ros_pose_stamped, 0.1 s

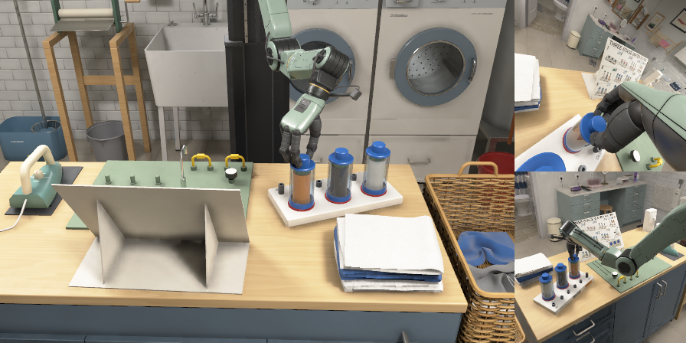R 708 78 1043, 1 1 -100, 59 -80 -1, 30, tips 18 30 149, 31 80 150, 8 79 149, -13 51 68. Camera 1926 -94 1725, -86 3 -51, 5 100 -2
pose: {position: {x: 0.7076, y: 0.0784, z: 1.0427}, orientation: {x: -0.950, y: -0.312, z: -0.005, w: 0.004}}
gripper: {position: 0.0297}
thumb: {thumb_x: 0.0177, thumb_y: 0.0304, thumb_z: 0.1488}
index: {index_x: 0.0312, index_y: 0.0795, index_z: 0.1502}
middle: {middle_x: 0.0078, middle_y: 0.0787, middle_z: 0.1491}
ring: {ring_x: -0.0134, ring_y: 0.0507, ring_z: 0.0676}

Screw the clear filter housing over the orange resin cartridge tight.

pose: {position: {x: 0.7095, y: 0.0788, z: 1.0426}, orientation: {x: -0.988, y: -0.151, z: -0.001, w: -0.001}}
gripper: {position: 0.0148}
thumb: {thumb_x: 0.0220, thumb_y: 0.0458, thumb_z: 0.1456}
index: {index_x: 0.0302, index_y: 0.0708, index_z: 0.1485}
middle: {middle_x: 0.0074, middle_y: 0.0742, middle_z: 0.1478}
ring: {ring_x: -0.0134, ring_y: 0.0507, ring_z: 0.0675}
